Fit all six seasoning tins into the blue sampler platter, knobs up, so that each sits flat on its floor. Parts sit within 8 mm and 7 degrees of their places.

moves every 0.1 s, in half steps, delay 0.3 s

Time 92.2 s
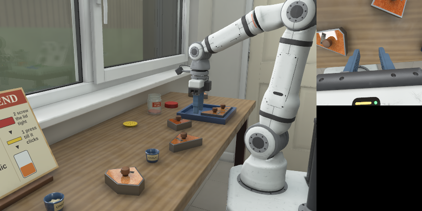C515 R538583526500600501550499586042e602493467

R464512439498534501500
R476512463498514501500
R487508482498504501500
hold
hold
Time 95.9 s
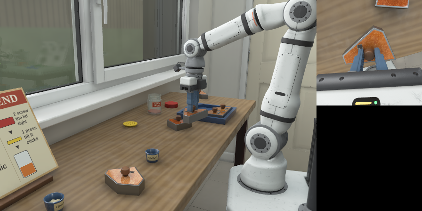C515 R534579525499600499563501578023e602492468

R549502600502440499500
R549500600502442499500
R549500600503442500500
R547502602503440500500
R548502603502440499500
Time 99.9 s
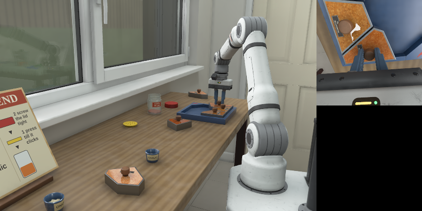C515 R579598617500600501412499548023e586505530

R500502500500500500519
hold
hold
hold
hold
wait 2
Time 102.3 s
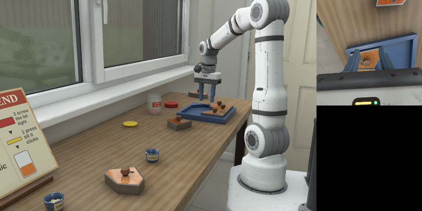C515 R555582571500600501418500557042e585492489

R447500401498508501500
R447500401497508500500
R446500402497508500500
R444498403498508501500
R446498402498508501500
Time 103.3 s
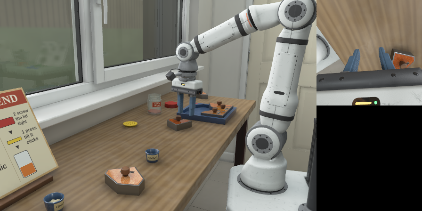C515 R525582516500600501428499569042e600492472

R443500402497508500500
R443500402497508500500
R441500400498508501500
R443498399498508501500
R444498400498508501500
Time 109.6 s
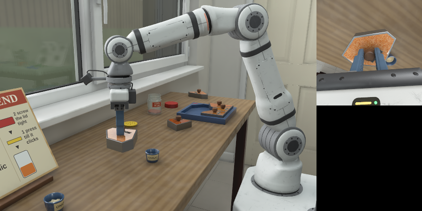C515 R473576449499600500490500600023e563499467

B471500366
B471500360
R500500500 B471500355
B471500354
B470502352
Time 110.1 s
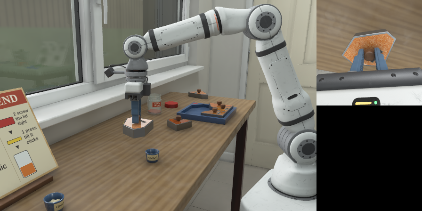C515 R483576477499600500517500599023e575499472

B471500356
B473497363
B473499361
B475499364
B477497371
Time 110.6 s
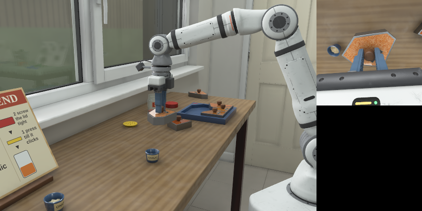C515 R504576507499600500546500589023e589499474

B476499375
R495498493 B478497383
B481496393
B481497400
R496498495 B484495412
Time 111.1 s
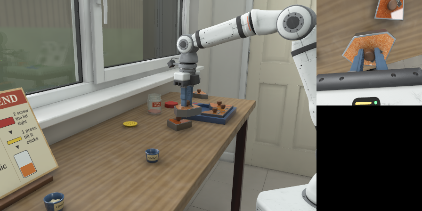C515 R529576529500600500569500572023e602499473

B487494425
B489494435
B492494450
R500498500 B494493464
R497498499500498500500 B497493476
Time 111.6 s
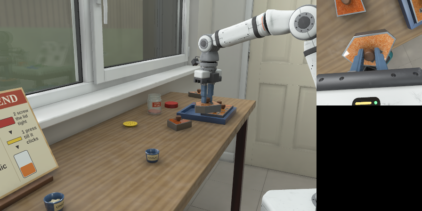C515 R551576541500600500582500557023e611499472

B502492484
R497500499 B509492490
B515492497
B520493505
B525493512
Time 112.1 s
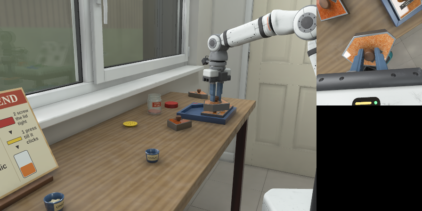C515 R560576547500600501586500551023e615499474

B530494516
B535494517
B539495518
B543495518
B547496518
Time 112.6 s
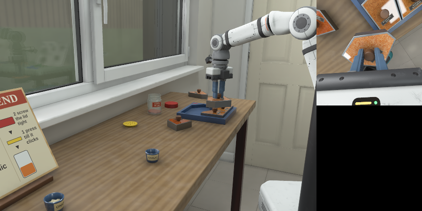C515 R565576563500600501588500548023e617499488

B550497518
B551498518
B552498517
B554499517
B554500517
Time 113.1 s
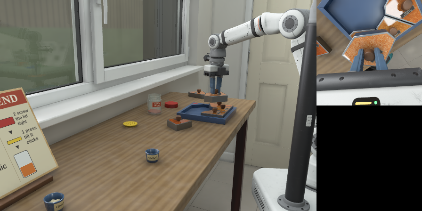C515 R567576588500600501588500548023e619499513

B554500517
B553501517
B551502517
B548502517
B546503515
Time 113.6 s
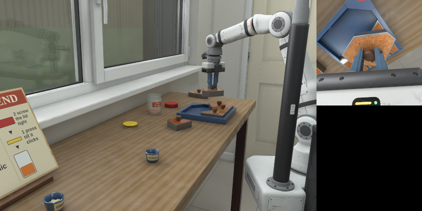C515 R569576614500600500588500548023e621499541

B543504513
B539504511
B534504507
B529505504
B523505502
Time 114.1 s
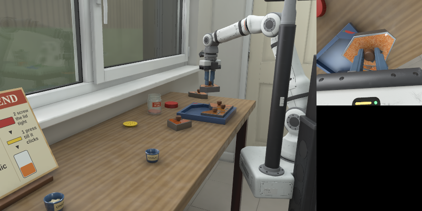C515 R569576641500600500587500549023e622499566

B517505497
B512506495
hold
hold
hold
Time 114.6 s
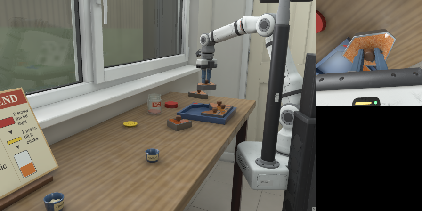C515 R567576654500600500586500551023e622499580

hold
hold
hold
hold
hold
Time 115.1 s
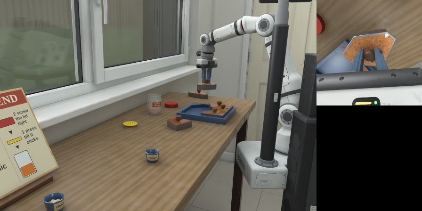C515 R567576655500600500586500551023e622499581

B500500500 E504500
E522500
E553500
E587500
E614500
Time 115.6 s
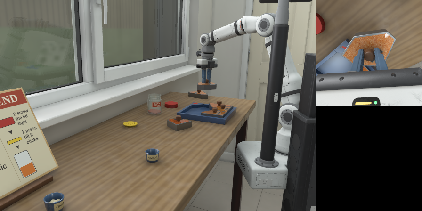C515 R567576655500600500586500551023e622499581

E627500
E623500
E603500
E569500
hold
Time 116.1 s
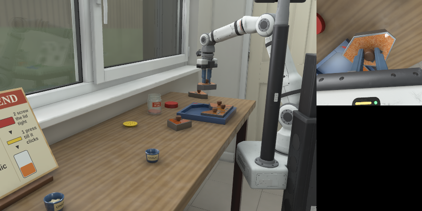C515 R567576655500600500586500551023e622499581

hold
hold
hold
hold
hold
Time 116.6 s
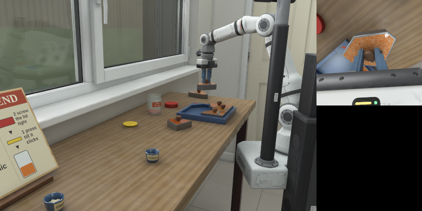C515 R567576655500600500586500551023e622499581

R496498488
R490498475500502500500
R481498453500508500500
R476498433500514500500
R470498419500518500500
R466500413500518500500
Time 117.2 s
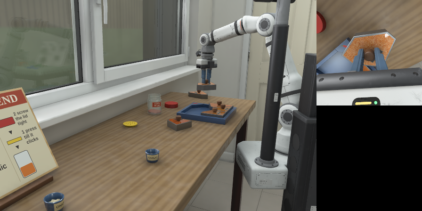C515 R566576652500600501587500550023e622499580

R466510413500518500500
R468524418497520501500
R476540433497518501500
R481552453500514500500
R491546473500508500500
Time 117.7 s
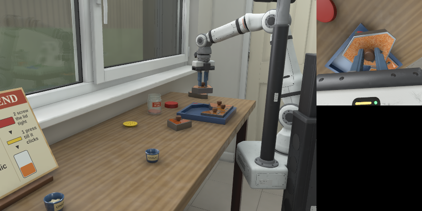C515 R558577632500600501593500536023e624496569

R497532490
R501516498
R500504500
hold
hold
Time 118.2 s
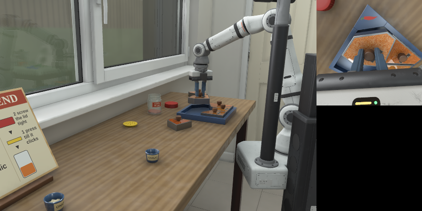C515 R554588621500600501597500526023e622495567

hold
R501502498
R503506497500502500500
R503508499
R500508500
R500510500
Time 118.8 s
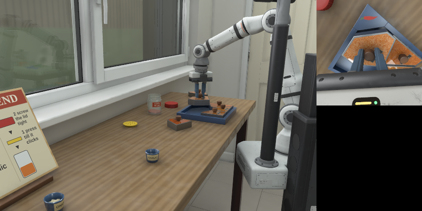C515 R554589621500600500597500526023e622496567

R501510498
R500508500
R500508500
R500510500
R500508500
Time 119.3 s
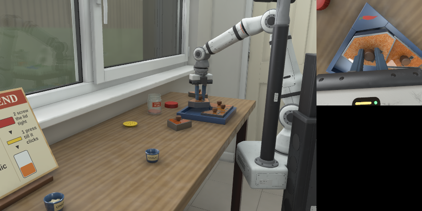C515 R554592620500600500597500525023e622496568

R501508503
R501510503
R501510503
R499508502
R499508502
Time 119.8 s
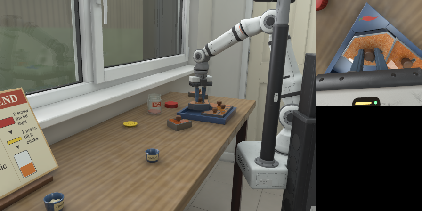C515 R554595621500600500597500525023e621496568

R499508502
hold
R499500502
hold
hold
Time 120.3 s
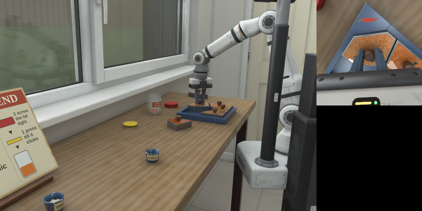C515 R554598621500600500597500526023e619497570

R499500502500502500519
hold
hold
hold
hold
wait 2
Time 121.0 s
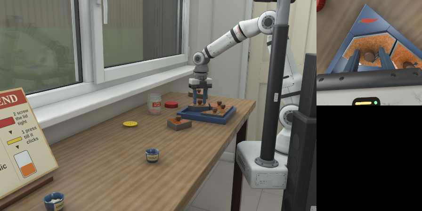C515 R554598622500600500597500525042e619497570

hold
R500486500
R501470503
R504450518
R504440540500504500500
R509448569500510500500
R512464590500514500500
R513480603500518500500
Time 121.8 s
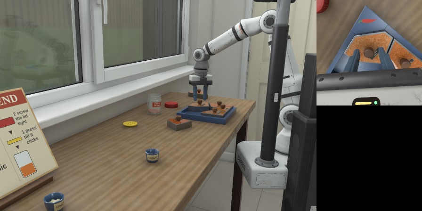C515 R555592623500600500597500525042e621496569

R515490604500518500500
R515496604500518500500
R514498606503518499500
R512500605503520499500
R513500603500520500500
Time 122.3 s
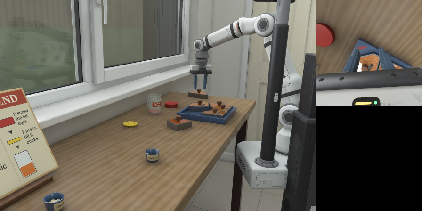C515 R558583646499600500599501512042e618500579

R515500604500518500500
R515502604502518501500
R513502603502518501500
R513504603500518500500
R513508598500516500500
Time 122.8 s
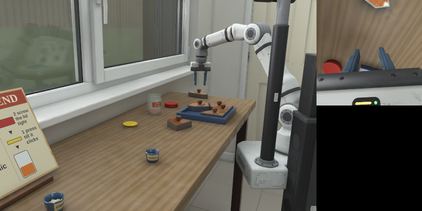C515 R562582674500600500600500494042e613510598

R512510590503514499500
R510510565503510499500
R505512538
R503506516
R500500504
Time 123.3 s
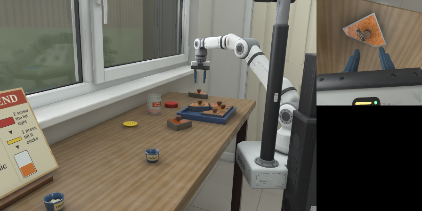C515 R565584700500600500598500479042e609529618

hold
hold
hold
hold
R498514499
R496530500
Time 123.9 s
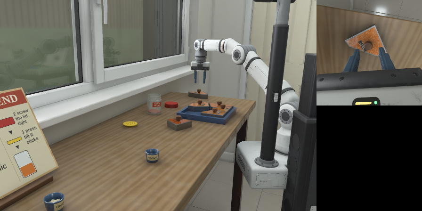C515 R566585706500600500597500477042e608535623

R496542499499500502500
R496544499
R499540497
R498536499
R500526500
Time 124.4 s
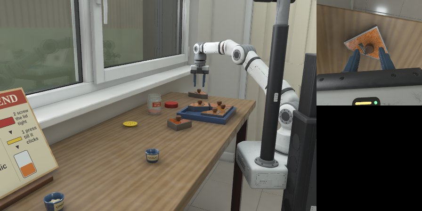C515 R565592705499600500597501477042e608535623

R500518500
hold
hold
hold
hold
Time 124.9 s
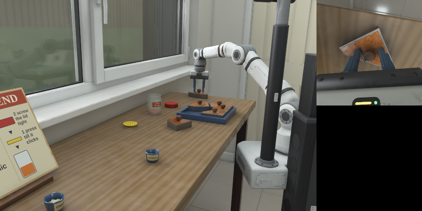C515 R565600705499600500597501477042e608535623

R500500500500500500470
hold
hold
hold
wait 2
R501496498
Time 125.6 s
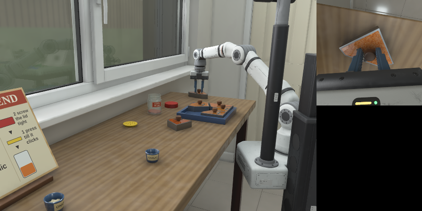C515 R565600705499600500597501477024e608535623

R501484498
R501466498
R500438489
R494420475500498500500
R488424445500480500500
R483442419500460500500
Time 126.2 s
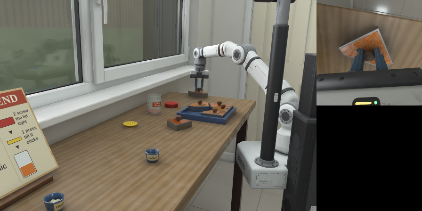C515 R565597705499600500597501477023e608534622

R478462402500442500500
R478476398501432498500
R476490397501428498500
R476494397498428499500
R478496398498428499500
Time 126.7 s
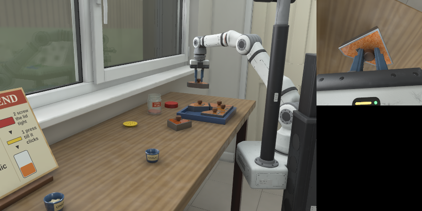C515 R562581692499600501600501497023e610520609

R478498398500428500500
R477498395500428500500
R476496397498428499500
R477498400498428499500
R477498400500428500500
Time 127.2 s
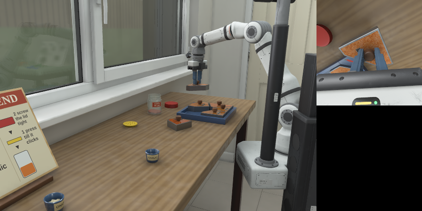C515 R556579665500600501580500560023e613506590

R479498396500428500500
R476498397498428499500
R476498397498428499500
R475498399500428500500
R478502398500428500500
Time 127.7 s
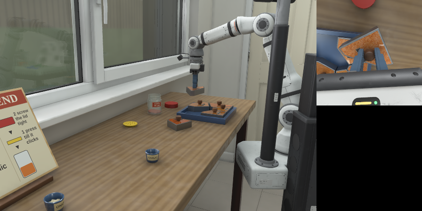C515 R549579635500600501519499598023e617499574

R479508401498428499500
R479522411498436499500
R484534428498448499500
R492538459499470502500
R497534486499490502500
